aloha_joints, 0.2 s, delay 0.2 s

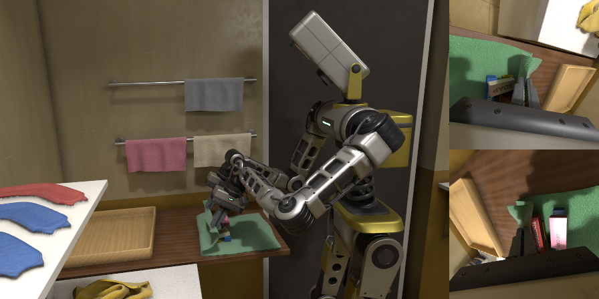R joints 19 5 -18 103 5 -91 -79, 510 -133 84, 49 7 -87, -86 -13 -50, 3. L joints 50 15 -70 97 23 -94 -13, 485 32 86, 49 8 -87, 86 13 50, 4. Torso joints 487. Base. Camera 455 1019 571, -1 -97 -23, -100 2 -3
[0.873, 0.264, -1.226, 1.694, 0.400, -1.645, -0.234, 0.04, 0.338, 0.080, -0.313, 1.806, 0.091, -1.591, -1.379, 0.03, 0.487, 0.000, 0.000, 0.000]

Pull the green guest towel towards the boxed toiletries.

[0.960, 0.167, -1.174, 1.316, 0.475, -1.451, -0.407, 0.06, 0.576, 0.036, -0.306, 1.394, 0.133, -1.452, -1.419, 0.00, 0.487, 0.000, 0.000, 0.000]
